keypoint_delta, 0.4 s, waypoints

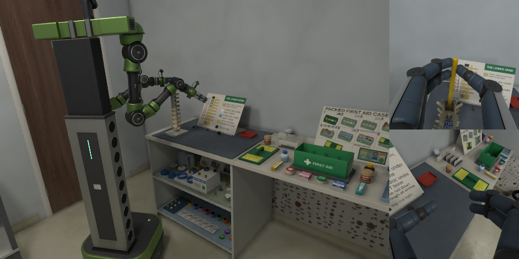R 57 383 1722, 83 54 -14, -3 -21 -98, 45, tips 0 -32 129, 12 30 130, -12 31 131. L -177 269 2009, 66 8 75, 75 -1 -66, 3, tips 0 10 145, 12 -9 146, -12 -10 146. Base. Camera 1507, -2 32 95, 100 6 0

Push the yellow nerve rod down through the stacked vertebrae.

R500500500500501504500499496t500500500i500500499m500500500 L501553501496503503503503497t500483492i500515493m500514493 B500500500
